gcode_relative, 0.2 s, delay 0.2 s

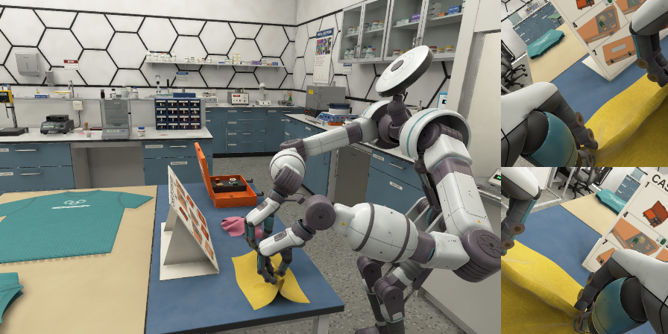R 755 316 862, -2 2 -100, 97 26 -2, 0, tips 23 49 154, 33 68 153, 11 65 156. L 735 498 863, -2 -3 -100, -100 4 2, 0, tips 22 -45 153, 34 -60 154, 8 -60 153. Base. Camera 903 1322 1445, -10 -95 -28, -99 10 3

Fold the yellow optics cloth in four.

T1 G91 G1 X-33.1 Y-12.4 Z27.5 A-1.0 B3.0 C2.1 S0.0
T2 G91 G1 X-33.9 Y-14.0 Z27.6 A0.1 B3.3 C-1.6 S0.0
